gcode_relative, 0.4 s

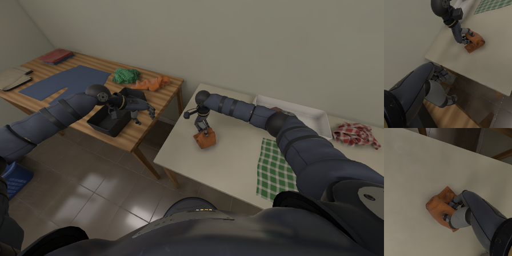R 483 -139 865, -58 -38 -72, 60 39 -69, 5, tips 17 41 123, 18 62 125, 4 60 125, -13 56 122, -28 57 109. L 543 160 976, 0 0 -100, -45 89 0, 50, tips 15 -14 125, 21 -79 125, 4 -79 125, -13 -80 122, -27 -82 109. Base. Head -8 55. Camera 122 -10 1467, 57 -8 -82, -14 -99 0

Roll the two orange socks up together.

T1 G91 G1 X8.7 Y6.9 Z-9.9 A-3.4 B5.3 C2.4 S0.0
T1 M100 (ring) -0.3 -1.4 -0.1
